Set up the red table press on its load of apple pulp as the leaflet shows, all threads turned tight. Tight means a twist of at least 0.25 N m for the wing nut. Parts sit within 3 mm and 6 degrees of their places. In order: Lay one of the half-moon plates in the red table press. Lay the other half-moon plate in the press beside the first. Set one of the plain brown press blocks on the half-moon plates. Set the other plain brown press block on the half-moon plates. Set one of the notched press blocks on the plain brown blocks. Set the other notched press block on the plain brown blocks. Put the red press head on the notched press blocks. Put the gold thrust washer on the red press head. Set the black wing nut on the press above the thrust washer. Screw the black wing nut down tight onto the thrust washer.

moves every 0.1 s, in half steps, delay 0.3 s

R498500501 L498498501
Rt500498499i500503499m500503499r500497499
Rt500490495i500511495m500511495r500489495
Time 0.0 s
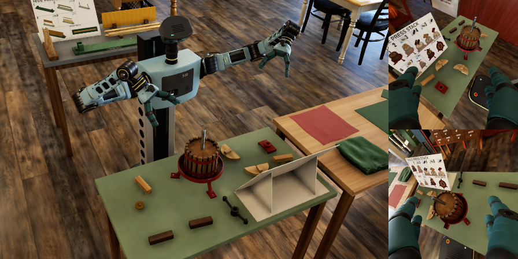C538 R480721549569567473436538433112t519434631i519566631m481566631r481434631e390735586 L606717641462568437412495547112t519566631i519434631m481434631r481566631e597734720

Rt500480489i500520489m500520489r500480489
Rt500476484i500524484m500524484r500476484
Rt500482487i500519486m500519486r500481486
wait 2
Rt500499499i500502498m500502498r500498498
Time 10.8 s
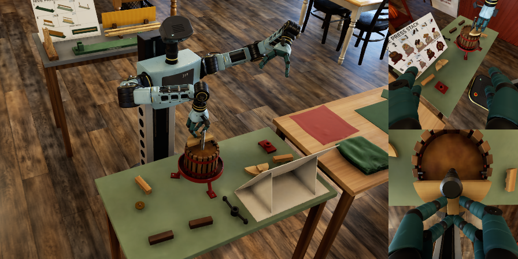C538 R514763573497600505411500455014t519485631i519515631m481506630r481494630e440719573 L606717641462568437412495547112t519566631i519434631m481434631r481566631e597734721

R505502488518500508500
R502506492
R500510496
R499512498
R500512496
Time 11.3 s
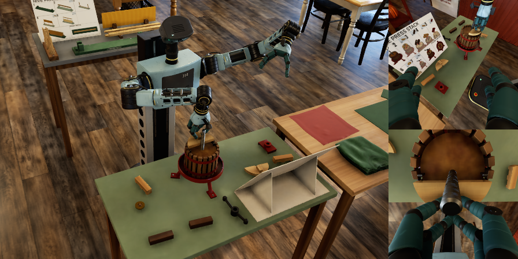C538 R516764571492599515411500455014t519485631i519515631m481506630r481494630e445721573 L606717641462568437412495547112t519566631i519434631m481434631r481566631e597734721

R500512496499500498500
R499510498494500497500
R495510503487500493500
R494510506484500491500e478490501
R495512507485500490500
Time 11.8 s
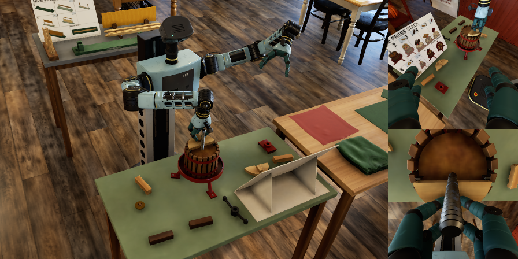C538 R516766570492598517411500455014t519485631i519515631m481506630r481494630e445722572 L606717641462568437412495547112t519566631i519434631m481434631r481566631e597734721

R494514506489500492500
R494514506493500495500
R496514505495500498500
R495512503496500497500
hold
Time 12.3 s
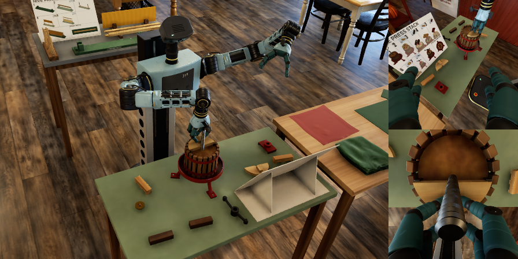C538 R516769571497600507411501454014t519485631i519515631m481506630r481494630e441721572 L606717641462568437412495547112t519566631i519434631m481434631r481566631e597734721

R497498499500500500500
hold
hold
hold
hold
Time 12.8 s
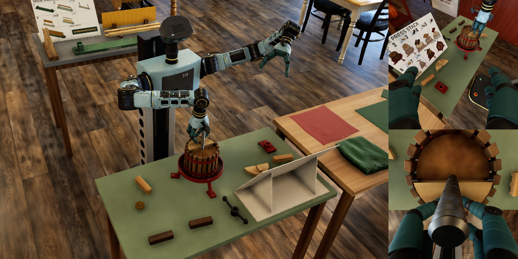C538 R516770571498600505411501455014t519485631i519515631m481506630r481494630e440721572 L606717641462568437412495547112t519566631i519434631m481434631r481566631e597734721

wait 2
Lt500505498i500495498m500495498r500505498
Lt500514493i500486493m500486493r500514493
Lt500522486i500477486m500477486r500523486
Lt500522484i500477484m500477484r500523484
hold
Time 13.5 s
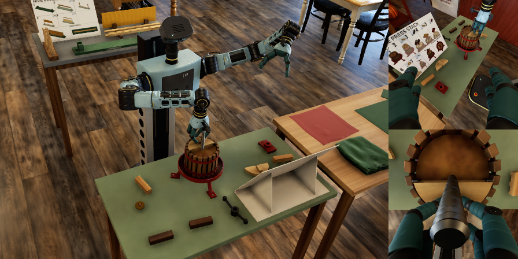C538 R516770571498600505411500455014t519485631i519515631m481506630r481494630e440721572 L606717641462568437412495547112t519572629i519429629m481429629r481571629e597734721

Lt500507494
Rm500488493r500512493
Rm500489493r500511493
Rt500508497i500486494m500492495r500508495 Li500499499m500499499r500501499
Rt500503499i500495498m500499499r500501499
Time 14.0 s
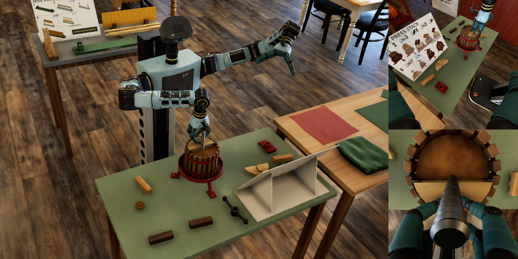C538 R516770571498600505411500455014t519485631i519515631m481506629r481494629e440721572 L606717641462568437412495547112t519592615i519407614m481407614r481593614e597734721

Rt500499500i500501500m500503501r500497501
Rt500497500i500503500m500505501r500495501
Rt500495500i500505500m500507501r500493501
Rt500486500i500513500m500519501r500481501
Rt500490500i500510500
Rt500496500i500506500m500513500r500487500
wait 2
